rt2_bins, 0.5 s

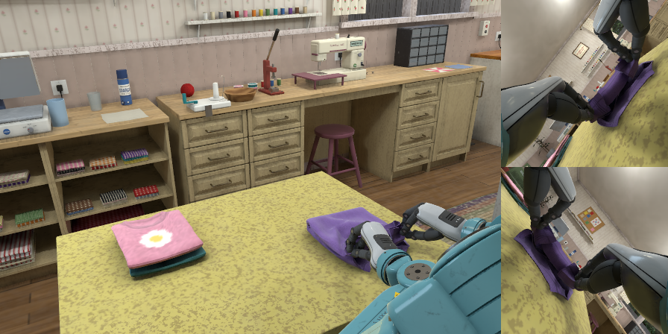R 499 -111 50, 72 0 -69, 66 28 70, 0, tips 16 39 125, 22 48 125, 6 49 125. L 500 37 50, 72 0 -69, -66 28 -70, 0, tips 15 -42 125, 21 -48 125, 6 -49 125. Base. Camera -49 536 547, 83 -40 -38, -45 -89 -5

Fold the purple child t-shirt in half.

0 121 128 127 127 125 128 255 128 128 128 128 128 128 128 128 128 120 128 127 128 126 128 255 128 128 128 128 128 128 128 128 128 128 128 128
